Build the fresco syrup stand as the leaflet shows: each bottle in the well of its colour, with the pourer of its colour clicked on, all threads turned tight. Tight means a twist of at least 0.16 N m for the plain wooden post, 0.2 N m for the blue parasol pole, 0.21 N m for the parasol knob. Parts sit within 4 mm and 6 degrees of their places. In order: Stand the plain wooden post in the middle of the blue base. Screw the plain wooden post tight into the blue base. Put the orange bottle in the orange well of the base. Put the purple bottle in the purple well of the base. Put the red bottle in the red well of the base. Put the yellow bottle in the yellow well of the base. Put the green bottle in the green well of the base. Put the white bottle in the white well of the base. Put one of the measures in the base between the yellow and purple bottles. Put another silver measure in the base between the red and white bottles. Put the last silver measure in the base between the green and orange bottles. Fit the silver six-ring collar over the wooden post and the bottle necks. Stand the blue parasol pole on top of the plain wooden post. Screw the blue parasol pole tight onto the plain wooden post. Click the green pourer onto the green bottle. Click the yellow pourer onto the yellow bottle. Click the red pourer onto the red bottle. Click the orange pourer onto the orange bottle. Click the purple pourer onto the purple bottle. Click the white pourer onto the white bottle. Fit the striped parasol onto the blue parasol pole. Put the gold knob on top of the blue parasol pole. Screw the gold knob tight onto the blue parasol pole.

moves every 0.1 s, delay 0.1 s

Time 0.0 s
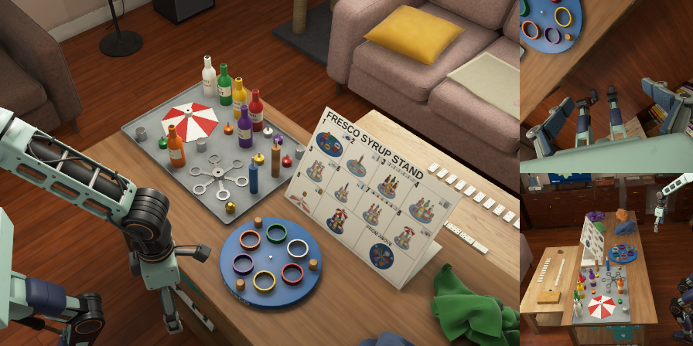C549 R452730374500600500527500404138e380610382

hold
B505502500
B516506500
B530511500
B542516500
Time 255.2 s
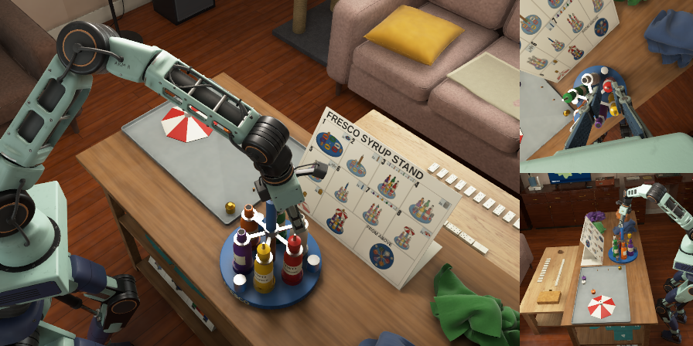C549 R516721419523597508530500405026e421629444

R488484534500495501500
R485503543499494501500
R484514547499494501500e484501519
R483517547500494501500e485503519
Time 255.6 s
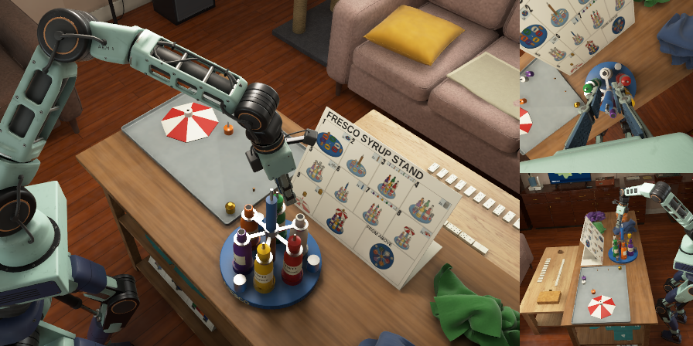C549 R509719437521597508538500408026e412626450

R484518546500493501500e487504517
R484518547500493501500e488505516
R483517548500493501500e488505516
R483516547500494501500e488506516
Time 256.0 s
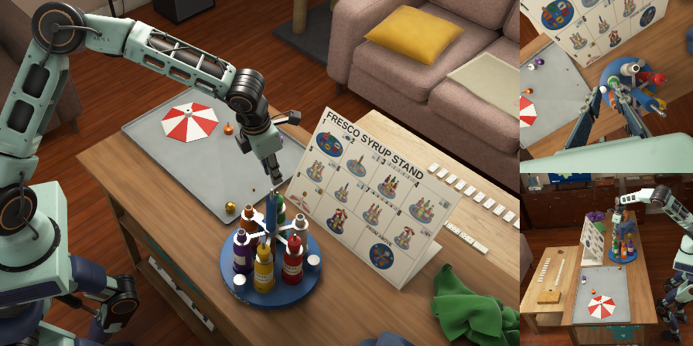C549 R503726454519598510546500411026e408628455

R483517547500494501500e489508517
R484518546500493501500
R483517548500493501500
R483517547499493501500
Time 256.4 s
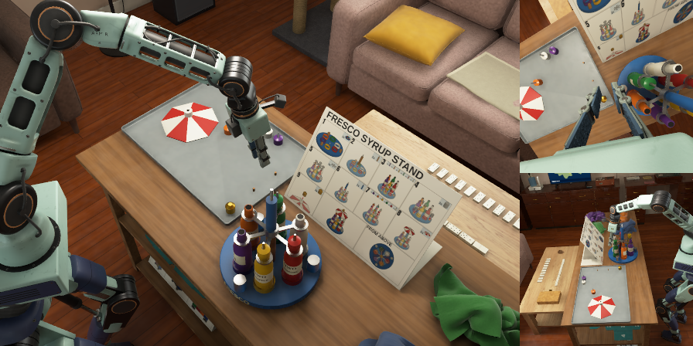C549 R495733475517598511555500416026e403631463

R483517546499493501500e491514518
R483517547500494501500e492515518
R484516546500494501500e493515516
R484517545500493501500e494516515
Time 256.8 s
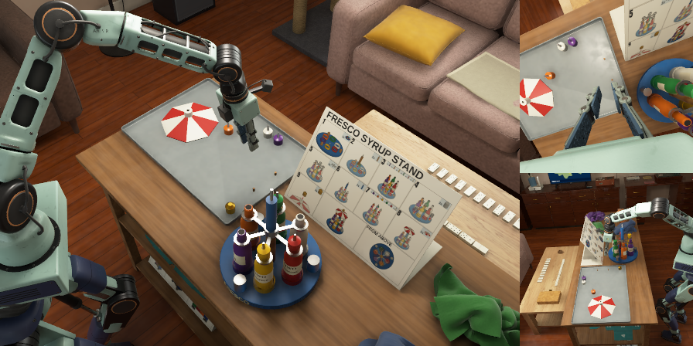C549 R487741496514598511563500422026e399637470

R484518546500493500500e494517515
R484517546500494500500e495518515
R483516547500494501500e496520514
R483517546500493501500e497522514
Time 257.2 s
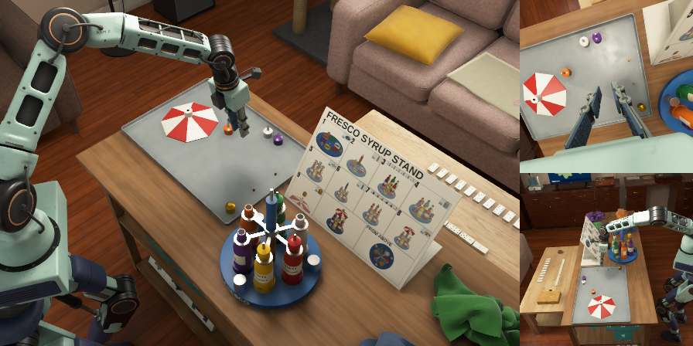C549 R480749516512599511570499429026e396645477

R483517546500493501500
R484517546500494500500
R484517545500494500500
R485518543500494501500
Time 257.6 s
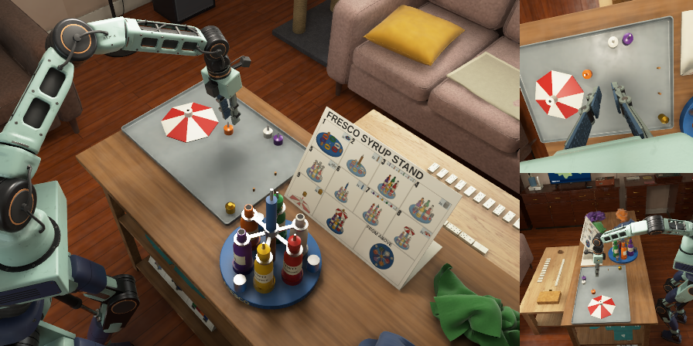C549 R472756536510599511577499436026e396656483

R489519534500495501500
R493520524500496500500
R497517513
R500513505e501510502
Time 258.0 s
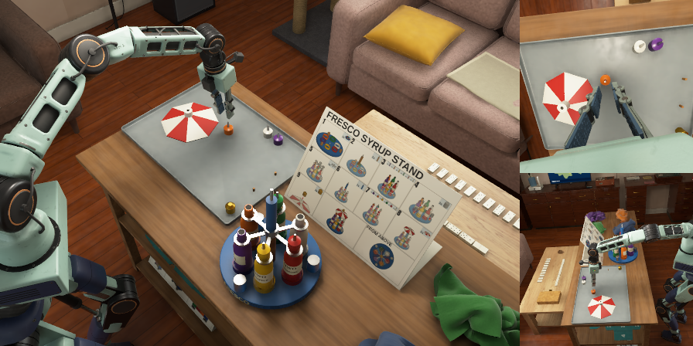C549 R467765550508599510581499442026e398668487

R502506500e500504501
R501502500501500500500e499502501
hold
hold
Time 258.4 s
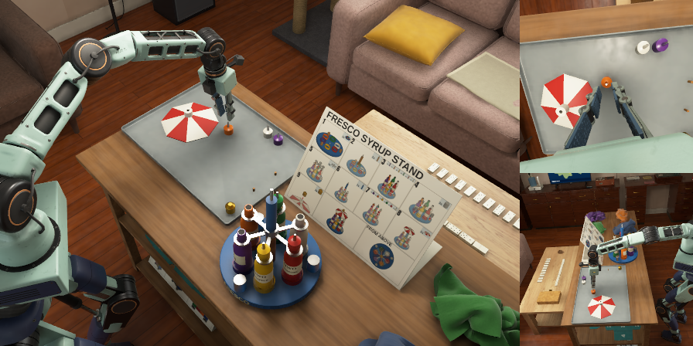C549 R468767550508599511581500442026e399671488

hold
R501511501
R502522503
R503526503
R503520502
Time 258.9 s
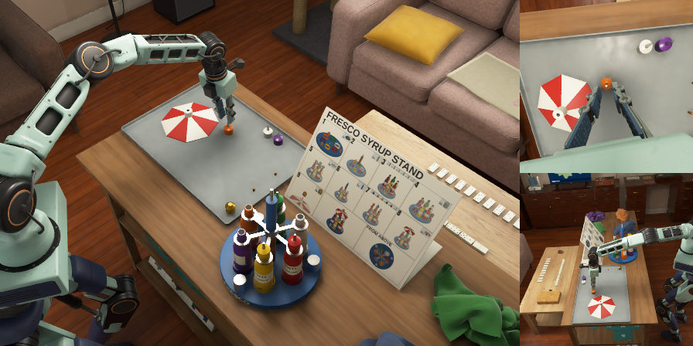C549 R468772551508599511581500442026e400675488

R502515502
R501511502
R500506500
R500502500
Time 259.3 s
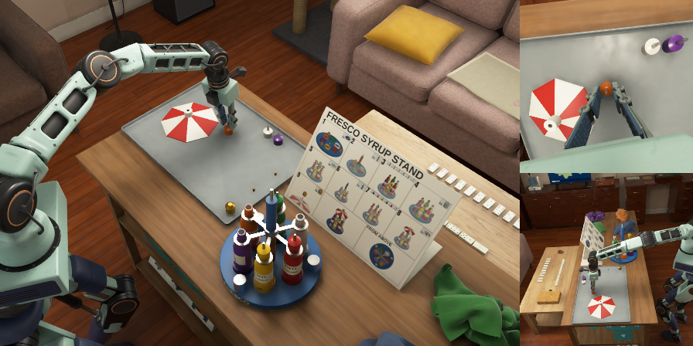C549 R469779552508599511581500442026e402680488

hold
R500500500500500500474
hold
hold
